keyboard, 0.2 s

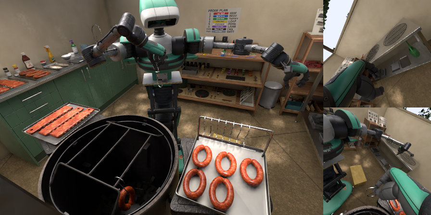R -37 257 715, -3 98 20, 97 -2 23, 0, tips 12 42 124, 17 49 125, 6 45 63, -10 43 56, -22 41 51. L 595 374 683, 28 95 17, -96 26 11, 31, tips 15 -24 125, 23 -70 126, 6 -70 125, -10 -40 66, -21 -39 60. Base. Camera 1566, -3 56 83, 100 6 0

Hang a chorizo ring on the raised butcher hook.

L> x1 B 1 0 -7.1
